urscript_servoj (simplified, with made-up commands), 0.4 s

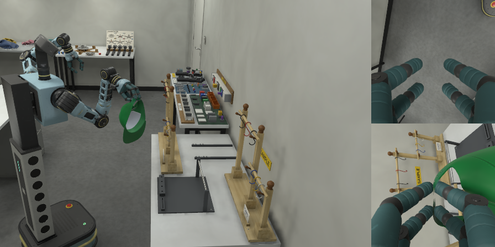R joints 44 -15 6 136 99 102 -13, 369 -434 458, 24 -86 -45, -30 37 -88, 0, tips 18 -7 132, 19 8 132, -19 8 132, -19 -6 133. L joints 145 75 -100 124 113 -101 39, 373 270 453, 34 -8 -94, -92 21 -34, 25, tips 18 21 131, 19 -21 131, -19 -21 131, -19 20 131. Torso joints 703. Base. Camera -550 -1792 1060, 63 66 -42, 74 -67 5
right: servoj([0.7686, -0.2566, 0.1133, 2.3663, 1.7328, 1.7763, -0.2247])
right: rq_move(255)
right: set_thumb([0.018, -0.007, 0.132])
right: set_index([0.019, 0.008, 0.132])
right: set_middle([-0.019, 0.008, 0.132])
right: set_ring([-0.019, -0.006, 0.133])
left: servoj([2.5244, 1.3140, -1.7536, 2.1631, 1.9782, -1.7620, 0.6833])
left: rq_move(197)
left: set_thumb([0.018, 0.021, 0.131])
left: set_index([0.019, -0.021, 0.131])
left: set_middle([-0.019, -0.021, 0.131])
left: set_ring([-0.019, 0.020, 0.131])
set_torso([0.703])
set_base([0.000, 0.000, 0.0000])

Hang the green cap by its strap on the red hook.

right: servoj([0.5798, -0.2499, -0.1880, 2.2866, 1.8417, 1.7990, 0.1017])
right: set_thumb([0.019, 0.013, 0.121])
right: set_index([0.019, -0.020, 0.116])
right: set_middle([-0.019, -0.021, 0.116])
right: set_ring([-0.019, 0.023, 0.115])
left: servoj([2.5258, 1.3119, -1.7522, 2.1595, 1.9804, -1.7635, 0.6824])
left: set_thumb([0.018, 0.020, 0.131])
set_torso([0.702])
set_base([0.000, 0.000, -0.0001])
